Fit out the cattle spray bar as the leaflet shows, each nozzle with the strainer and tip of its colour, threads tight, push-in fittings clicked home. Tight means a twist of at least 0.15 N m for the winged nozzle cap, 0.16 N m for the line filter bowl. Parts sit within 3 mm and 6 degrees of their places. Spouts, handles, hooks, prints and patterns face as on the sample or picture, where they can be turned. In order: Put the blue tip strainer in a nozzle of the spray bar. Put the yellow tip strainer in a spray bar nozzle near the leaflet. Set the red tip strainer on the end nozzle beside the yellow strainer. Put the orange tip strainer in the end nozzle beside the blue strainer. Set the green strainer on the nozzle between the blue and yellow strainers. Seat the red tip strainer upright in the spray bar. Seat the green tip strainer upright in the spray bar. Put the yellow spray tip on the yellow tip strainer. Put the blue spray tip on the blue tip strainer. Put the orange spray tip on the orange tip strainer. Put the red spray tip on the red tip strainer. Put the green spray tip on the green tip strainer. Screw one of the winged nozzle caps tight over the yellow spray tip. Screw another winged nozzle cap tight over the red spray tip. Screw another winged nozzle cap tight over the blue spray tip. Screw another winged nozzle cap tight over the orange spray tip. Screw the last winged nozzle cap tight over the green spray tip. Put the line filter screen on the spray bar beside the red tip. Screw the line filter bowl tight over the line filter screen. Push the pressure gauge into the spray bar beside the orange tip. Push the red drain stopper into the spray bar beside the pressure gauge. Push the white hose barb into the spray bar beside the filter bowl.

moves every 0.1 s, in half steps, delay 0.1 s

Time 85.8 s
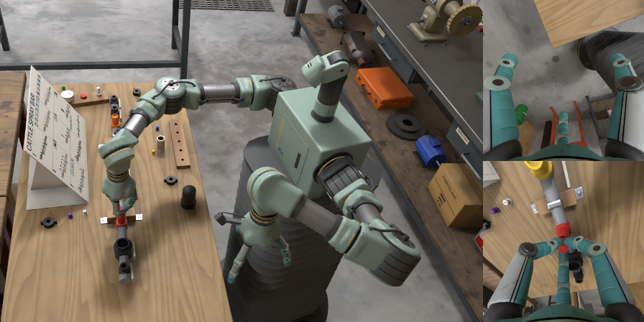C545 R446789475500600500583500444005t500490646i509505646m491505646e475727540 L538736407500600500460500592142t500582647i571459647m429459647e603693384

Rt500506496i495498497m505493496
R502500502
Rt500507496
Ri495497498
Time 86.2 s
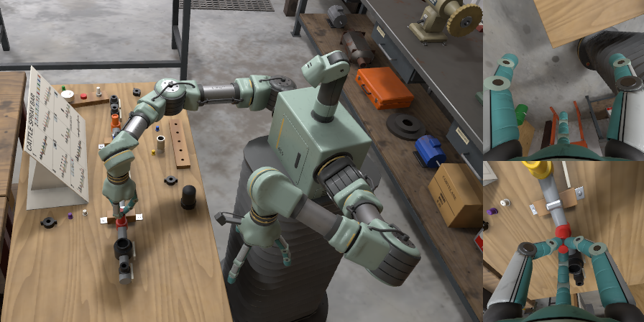C545 R446791475500600500583500444005t500489646i509505645m491505646e475728540 L538736407500600500460500592142t500582647i571459647m429459647e603693384

Rt500506498i496498499m504495498
R501498504t500502499i499499499m501498499
R501496504t500499500i500501500m499500500
Rt500498500i502501500m498501500
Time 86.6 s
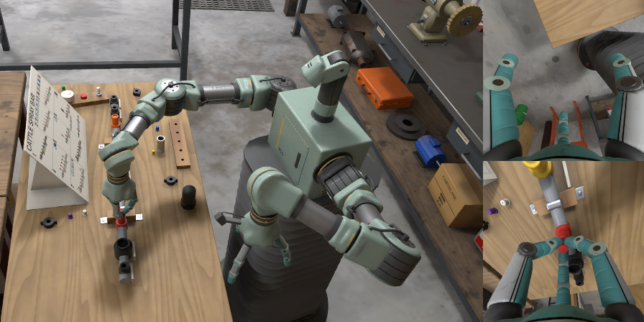C545 R446791475500600500583500444006t500488647i510505646m491505646e475728540 L538736407500600500460500592142t500582647i571459647m429459647e603693384

Rt500497500i503502500m497502500
Rt500496500i504502500m496502500
Rt500496500i504503500m495503500
Rt500497500
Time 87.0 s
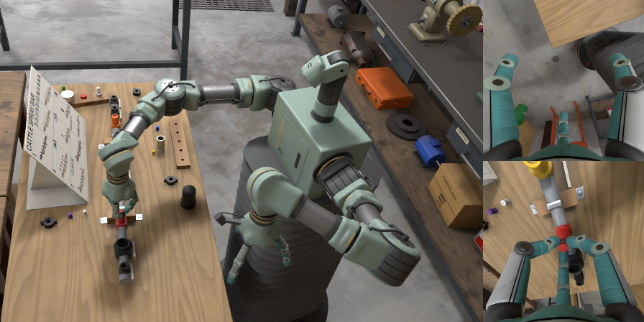C545 R446791475500600500583500444014t500484647i513507646m487507646e475728540 L538736407500600500460500592142t500582647i571459647m429459647e603693385

Rt500498500
Ri501501500
R503496503t500496500i504502500m496502500
R503484503
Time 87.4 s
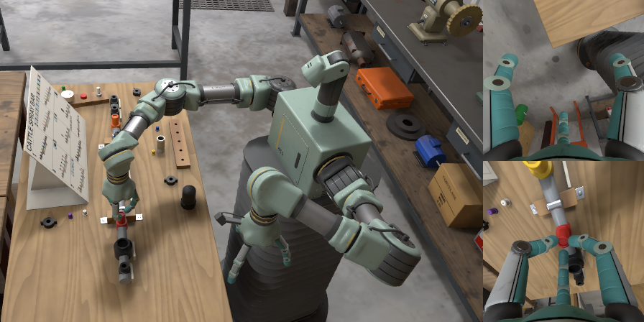C545 R446791475500600500583500444020t500482647i515509646m484509646e475728540 L538736407500600500460500592142t500582647i571459647m429459647e603693384

R503466505500498500500
R503444522500488500500
R504430544500476500500
R505440577500464500500
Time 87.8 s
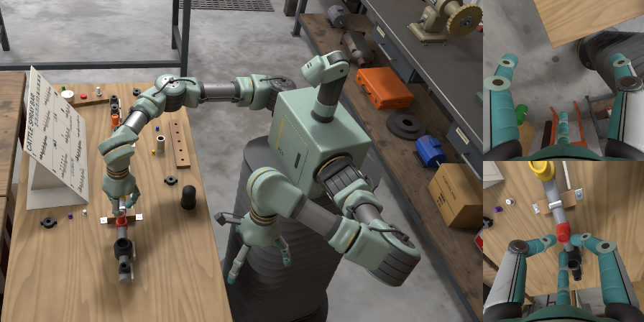C545 R446785477500600501585500447027t500478647i519511646m481511646e475725540 L538736407500600500460500592142t500582647i571459647m429459647e603693384

R506458601500460498500
R508480617500458498500 L501496506
R507492621500458498500
R507496621500458500500
